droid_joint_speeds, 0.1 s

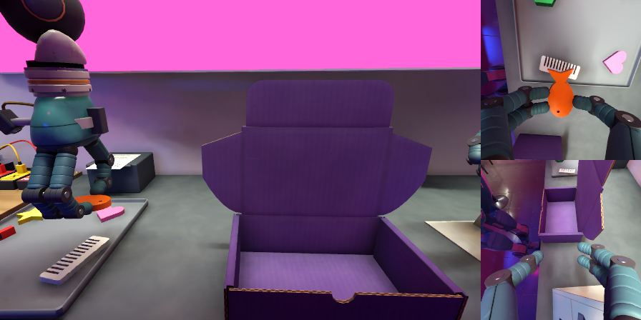R joints 62 91 -56 99 137 -67 12, 434 -293 164, 0 67 -74, 100 -1 0, 52, tips 0 -36 146, 12 33 146, -12 34 147. L joints 114 60 -114 98 -73 59 54, 492 208 91, 2 0 -100, 100 2 2, 30, tips 0 24 129, 12 -23 130, -12 -23 130. Torso joints 471. Base. Head 0 17. Camera 201 0 247, 96 0 -30, 0 -100 0

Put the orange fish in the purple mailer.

[0.00, -0.01, 0.00, -0.02, 0.00, -0.01, -0.01, 0.58, 0.000, 0.000, 0.000, 0.000, 0.000, 0.000, 0.000, 0.000, 0.000, 0.20, -0.58, 0.01, 0.15, -0.03, -0.08, 1.89, 0.88, 0.000, 0.000, 0.000, 0.000, 0.000, 0.000, 0.000, 0.000, 0.000, 0.000, 0.000, 0.000, 0.00, 0.00, 0.00]
